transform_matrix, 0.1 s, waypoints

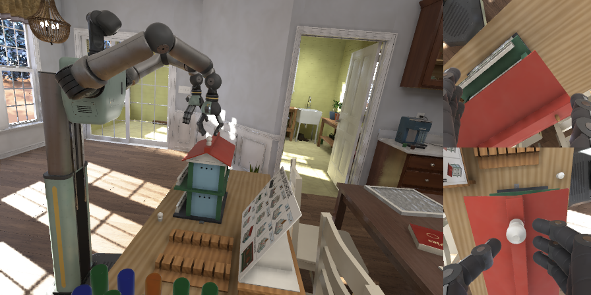R 582 -63 465, 1 0 -100, -98 18 -1, 38, tips 0 -29 145, 23 27 147, 0 27 147, -23 26 147. L 511 246 466, 7 -2 -100, 80 60 4, 126, tips 0 76 145, 23 -74 147, 0 -74 147, -23 -74 147. Base. Camera 539 -1204 709, 9 96 -27, 99 -7 9
right matrix: -0.179 -0.984 0.006 0.582 -0.984 0.179 -0.002 -0.063 0.001 -0.006 -1.000 0.465; gripper: 0.038; thumb: 0.000 -0.029 0.145; index: 0.023 0.027 0.147; middle: 0.000 0.027 0.147; ring: -0.023 0.026 0.147
left matrix: -0.594 0.802 0.066 0.511 0.803 0.596 -0.025 0.246 -0.059 0.038 -0.998 0.466; gripper: 0.126; thumb: 0.000 0.076 0.145; index: 0.023 -0.074 0.147; middle: 0.000 -0.074 0.147; ring: -0.023 -0.074 0.147
base: 0.000 0.000 0.000

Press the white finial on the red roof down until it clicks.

right matrix: -0.177 -0.984 -0.002 0.584 -0.984 0.177 -0.002 -0.064 0.003 0.002 -1.000 0.465; gripper: 0.027; thumb: 0.000 -0.023 0.145; index: 0.023 0.022 0.147; middle: 0.000 0.021 0.147; ring: -0.023 0.020 0.147
left matrix: -0.600 0.798 0.062 0.511 0.799 0.602 -0.012 0.246 -0.048 0.042 -0.998 0.466; middle: 0.000 -0.073 0.147
base: 0.000 0.000 0.001
